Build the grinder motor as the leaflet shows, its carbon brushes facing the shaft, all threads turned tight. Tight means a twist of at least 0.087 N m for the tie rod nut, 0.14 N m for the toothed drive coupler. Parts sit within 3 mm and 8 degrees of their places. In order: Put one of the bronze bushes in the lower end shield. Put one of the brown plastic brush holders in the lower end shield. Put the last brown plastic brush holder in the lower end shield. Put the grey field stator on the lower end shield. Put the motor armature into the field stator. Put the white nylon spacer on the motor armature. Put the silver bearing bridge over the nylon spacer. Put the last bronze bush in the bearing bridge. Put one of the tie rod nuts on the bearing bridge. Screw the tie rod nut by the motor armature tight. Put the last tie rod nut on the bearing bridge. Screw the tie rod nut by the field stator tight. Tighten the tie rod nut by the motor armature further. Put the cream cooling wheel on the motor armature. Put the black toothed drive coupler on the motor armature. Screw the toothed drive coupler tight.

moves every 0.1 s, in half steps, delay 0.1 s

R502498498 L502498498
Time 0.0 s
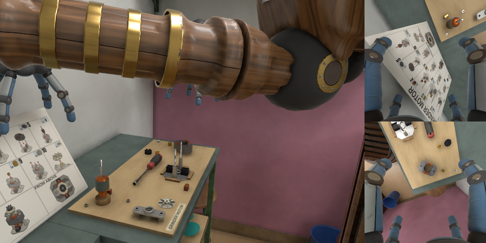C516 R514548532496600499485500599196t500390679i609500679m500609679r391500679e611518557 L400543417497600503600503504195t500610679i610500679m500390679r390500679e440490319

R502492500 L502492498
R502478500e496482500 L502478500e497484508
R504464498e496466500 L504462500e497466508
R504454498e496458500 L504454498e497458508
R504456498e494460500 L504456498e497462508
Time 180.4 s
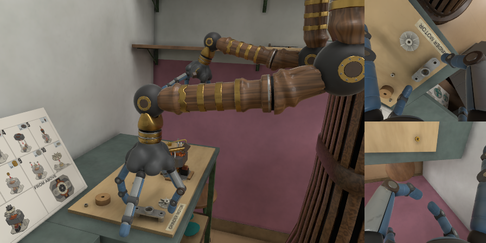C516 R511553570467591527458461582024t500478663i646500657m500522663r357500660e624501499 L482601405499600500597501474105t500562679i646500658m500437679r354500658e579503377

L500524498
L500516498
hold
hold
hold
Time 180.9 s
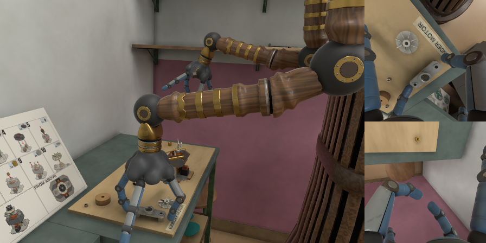C516 R511553570467591527458461582024t500478663i646500657m500522663r357500660e624501499 L482605405499600500597501474105t500562679i646500658m500437679r354500658e578503377

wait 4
Lt500495500m500506500
Lt500489500m500511500
Lt500488500m500512500
hold
Lt500497499i499500501m500506499r501500501
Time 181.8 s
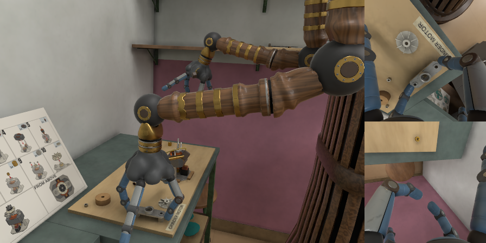C516 R511553570467591527458461582024t500478663i646500657m500522663r357500660e624501499 L482605405499600500597501474088t500553679i646500658m500445680r354500658e578503377

Lt500493497i496500504m500513496r507500506
Lt500488496i492500507m500519494
Li491500507r508500506
Lt500486497i492500507m500519495r508500506
Li492500506r508500506
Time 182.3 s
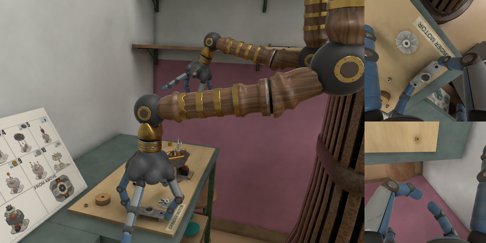C516 R511553570467591527458461582024t500478663i646500657m500522663r357500660e624501499 L482605405499600500597501474086t500553679i636500666m500447679r364500665e578503377

Lt500487496i492500505r508500505
Li492500505r508500505
Lr508500505
Rt500496503i498500502m500504503r498500498 Li494500504r508500505
Rt500478514i490500508m500521513r506500505 Li494500503r508500504
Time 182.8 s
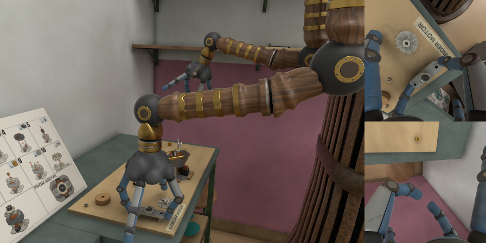C516 R511553570467591527458461582026t500477664i646500658m500522663r357500660e624501499 L482605405499600500597501474086t500553678i626500673m500447679r376500673e578503377

Rt500451519i477500515m500547519r517500511
Rt500436514i470500518m500569514r526500515 Lr504500502
Rt500444503i475500513m500562503 Li497500501r504500501
Rt500462496m500540497r512500505 Li496500502r503500501
Rt500481496m500520496r507500502
